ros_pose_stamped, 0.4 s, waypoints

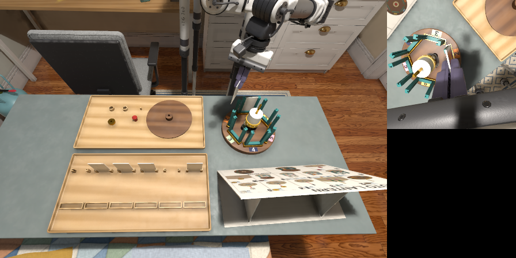R 550 154 1053, 23 -8 -97, -26 -97 2, 1. Base. Camera 1018 111 1509, -50 -11 -86, -25 97 2
pose: {position: {x: 0.5499, y: 0.1541, z: 1.0533}, orientation: {x: 0.984, y: -0.127, z: 0.119, w: 0.024}}
gripper: {position: 0.0012}
base: {forward: 0.0000, left: 0.0000, turn_left: 0.000}

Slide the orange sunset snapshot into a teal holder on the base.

pose: {position: {x: 0.5373, y: 0.1723, z: 1.0261}, orientation: {x: 0.987, y: -0.103, z: 0.118, w: 0.022}}
gripper: {position: 0.0002}
